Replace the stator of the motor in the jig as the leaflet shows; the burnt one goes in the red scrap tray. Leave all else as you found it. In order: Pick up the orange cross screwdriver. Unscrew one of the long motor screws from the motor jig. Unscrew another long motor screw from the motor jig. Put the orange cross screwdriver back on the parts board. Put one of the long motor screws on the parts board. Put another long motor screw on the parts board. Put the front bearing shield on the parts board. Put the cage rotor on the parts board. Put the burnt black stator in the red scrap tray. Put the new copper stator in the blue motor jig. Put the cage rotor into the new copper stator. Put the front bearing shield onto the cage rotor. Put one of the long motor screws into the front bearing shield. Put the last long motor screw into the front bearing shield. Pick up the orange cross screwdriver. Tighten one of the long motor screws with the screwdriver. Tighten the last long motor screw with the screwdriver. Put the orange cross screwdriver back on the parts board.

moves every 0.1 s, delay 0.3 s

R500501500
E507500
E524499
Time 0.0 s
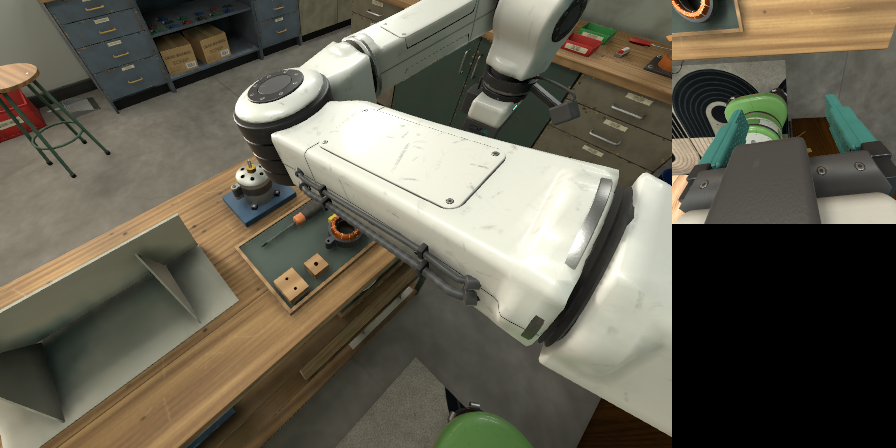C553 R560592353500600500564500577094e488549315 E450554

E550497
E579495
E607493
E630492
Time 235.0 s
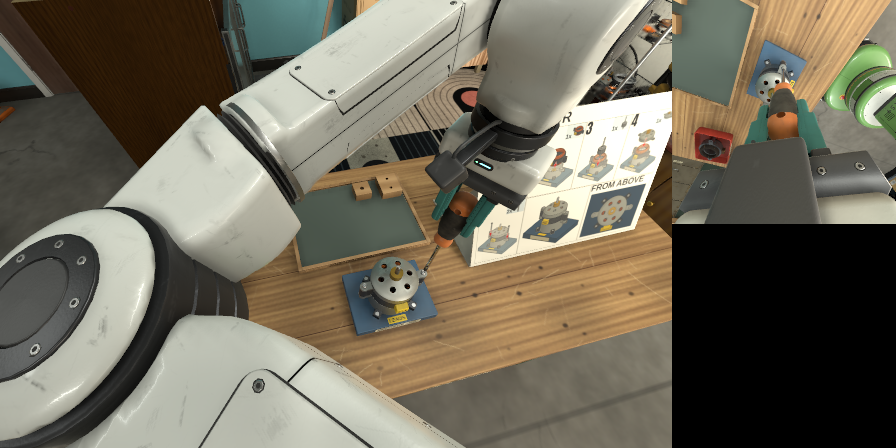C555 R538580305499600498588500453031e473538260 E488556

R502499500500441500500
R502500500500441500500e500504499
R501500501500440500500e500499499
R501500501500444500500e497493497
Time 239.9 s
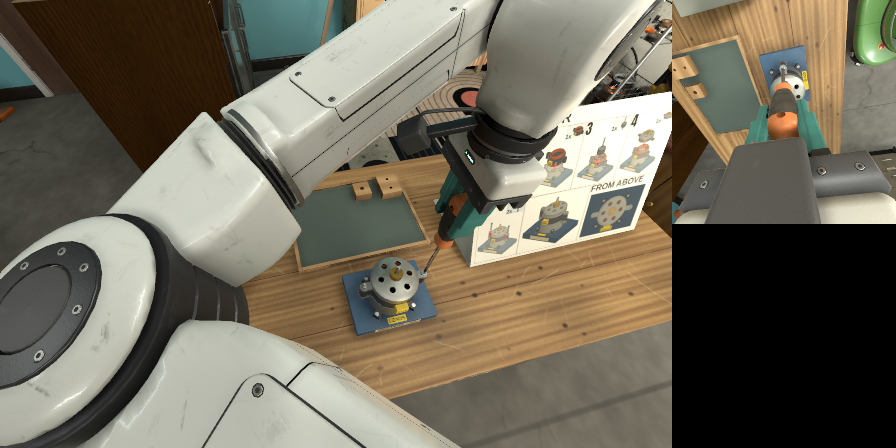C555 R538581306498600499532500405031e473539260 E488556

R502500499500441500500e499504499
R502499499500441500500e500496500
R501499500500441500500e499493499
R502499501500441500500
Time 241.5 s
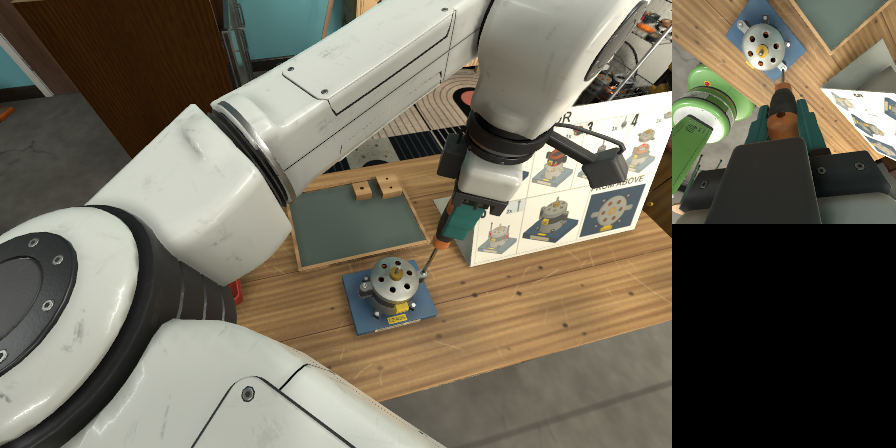C555 R540582306502600499534500594031e472537259 E488556

R499503498500559500500
R499503499500560500500
R499503499500561500500e500497501
R498503500500561500500
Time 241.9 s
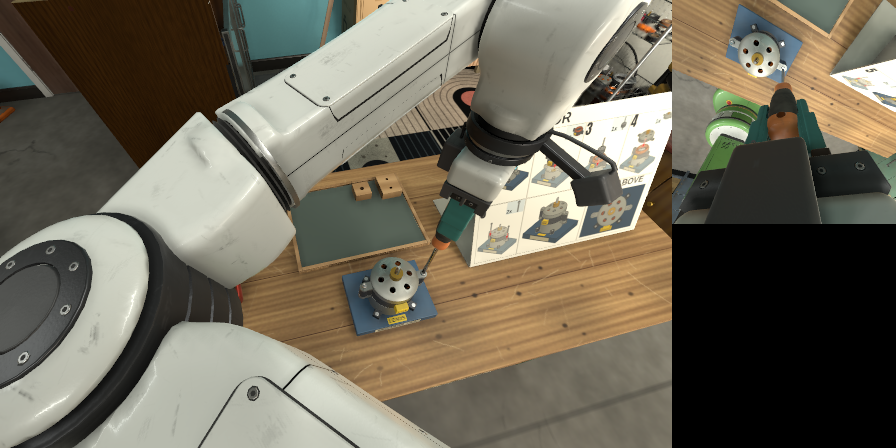C555 R539582305502600498577500564031e472539260 E488556

R498503500500560500500
R498503500500560500500
R499503501500561500500
R499503501500561500500
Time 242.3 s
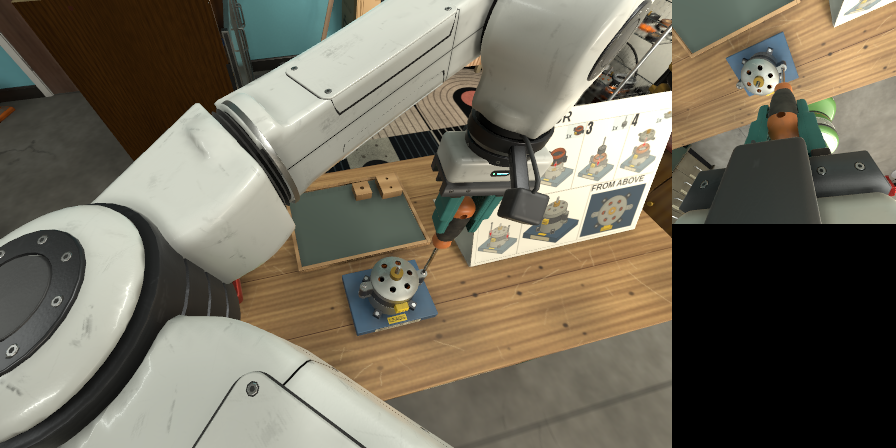C555 R539582305499600497599500483031e472537260 E488556

R499503502500560500500
R499503502500560500500
R500503502500560500500
R500503502501561500500
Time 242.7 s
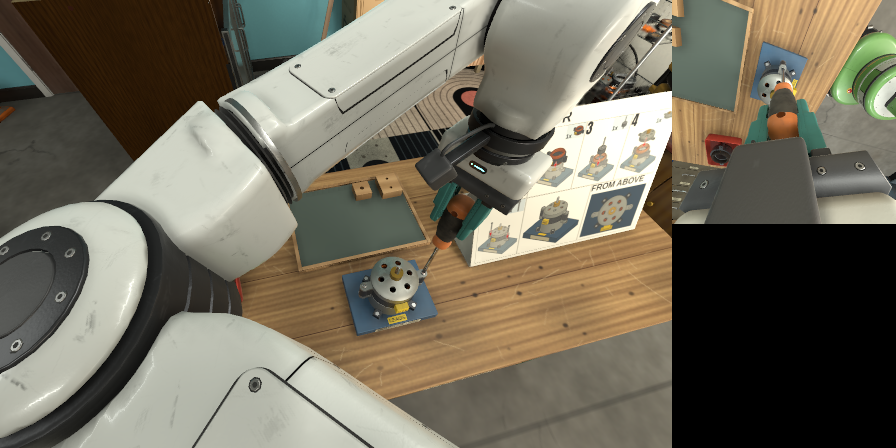C555 R538582306498600498561500421031e473537260 E488556

R500503501500561499500
R501503502500560499500
R502503502500560500500
R502503501500561500500
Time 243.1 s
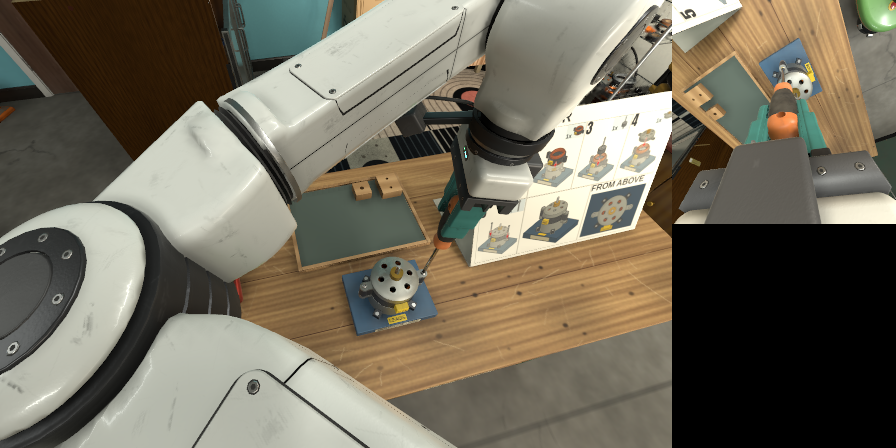C555 R538582306497600501480500402031e472537260 E488556

R502504501500561499500
R502504500500560499500
R502504500500560500500
R502503500500557500500
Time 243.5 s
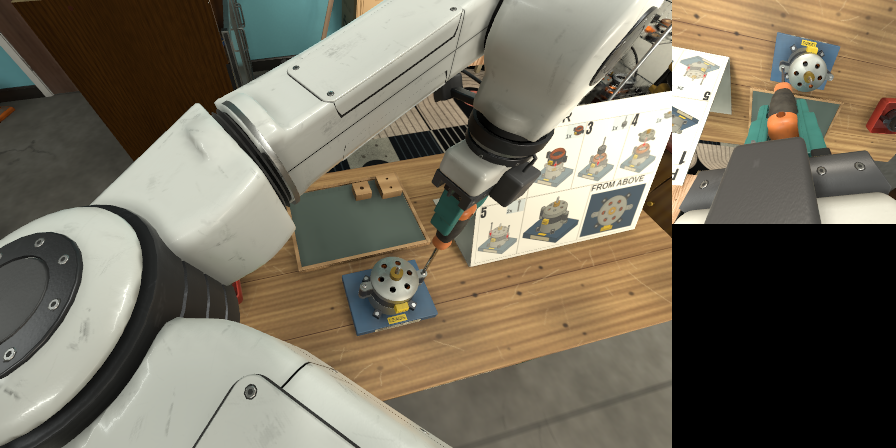C555 R538582307499600502408500461031e472538259 E488556

R501500500500537500500
R500497500500511500500
R499496500500479500500
R499497500500455500500e499497500
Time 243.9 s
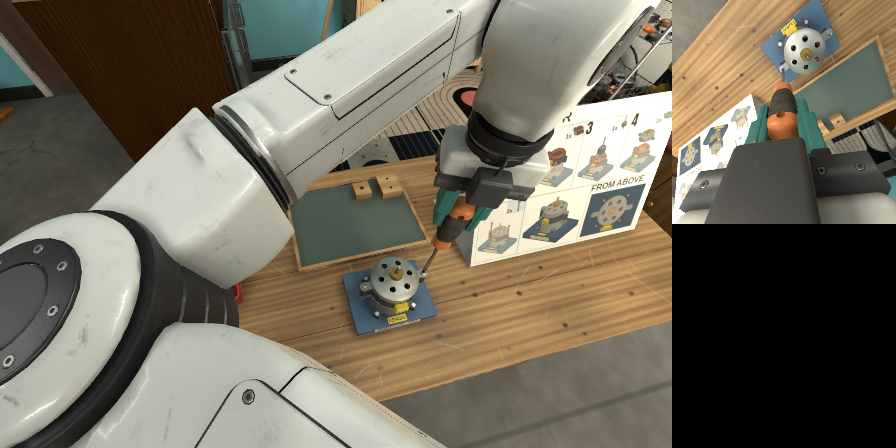C555 R539582307501600502405500532031e472538259 E488556

R499499500500444500500
R498500499500441500500
R498500499500441500500
R499500499500441500500e502501502
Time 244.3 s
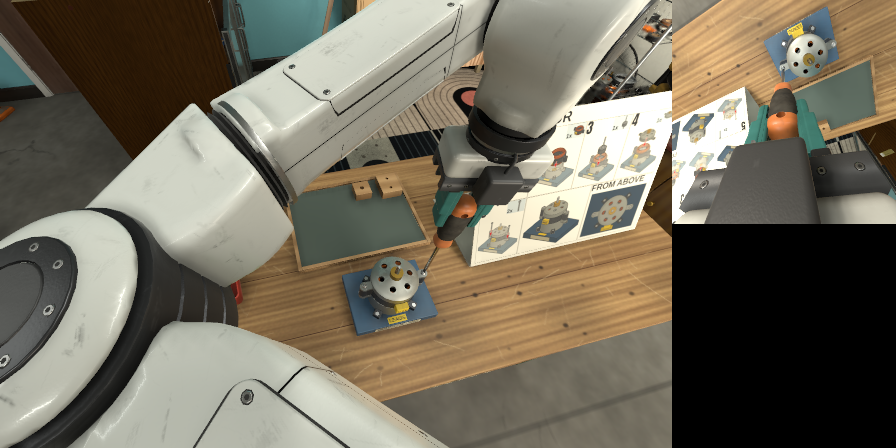C555 R539581307500600502402500481031e472537259 E488556

R499499499500441500500
R499499498500441500500
R500500498500441500500e500495501
R500500498500441501500
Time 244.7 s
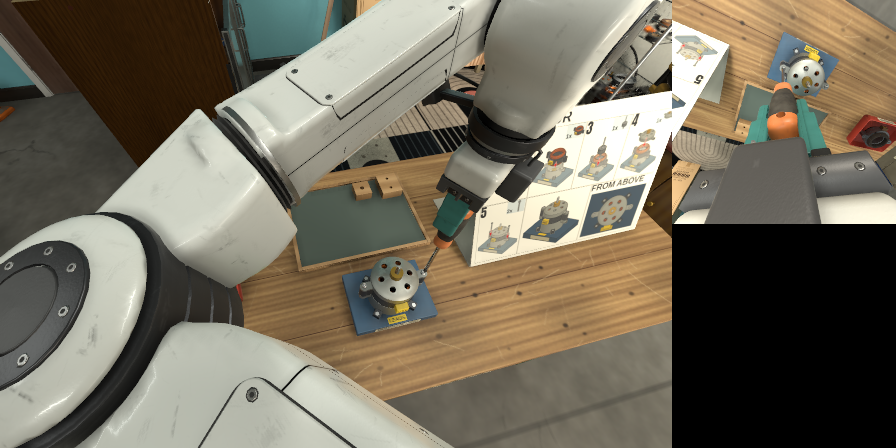C555 R538581307498600502441500419031e472539260 E488556

R500499498500441500500e499496500
R501500498500441500500
R501499498500440500500
R502499498500440500500e500503500
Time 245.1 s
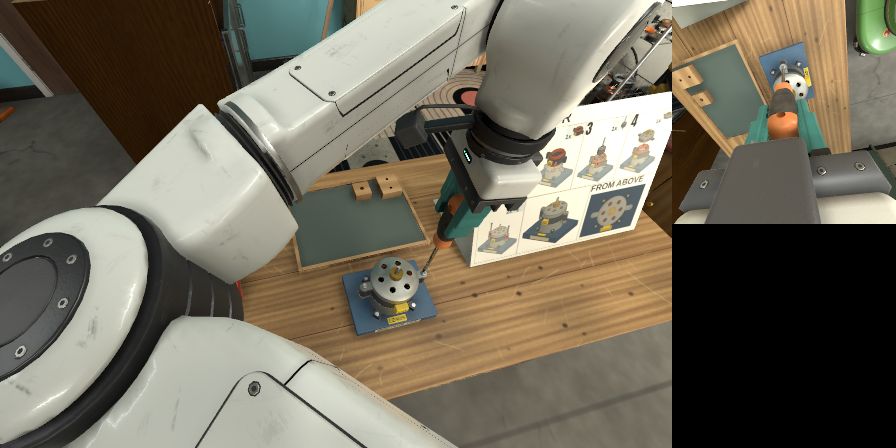C555 R538581306497600500522501402031e473538260 E488556

R502500499500441500500e498495499
R502500499500441500500
R502499500500441499500e500499499
R502499500500441499500
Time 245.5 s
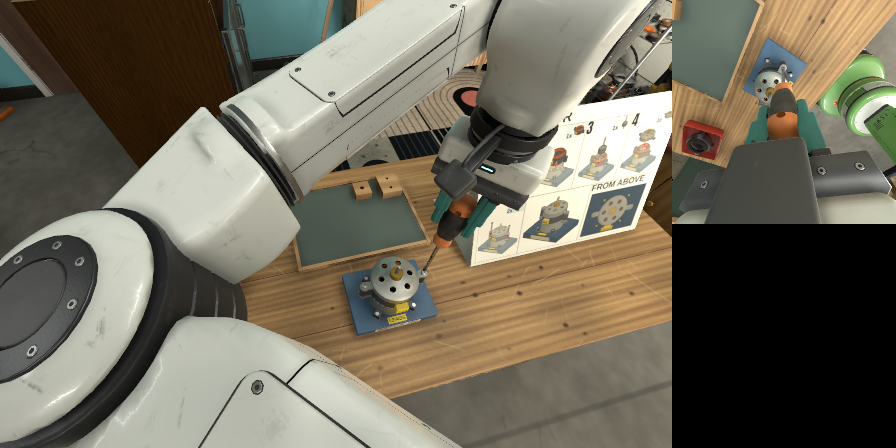C555 R538581305498600498593501463031e473538260 E488556

R502500500500441500500
R502500500500441500500e501503500
R501499501500441500500
R501500501500444500500e498494498
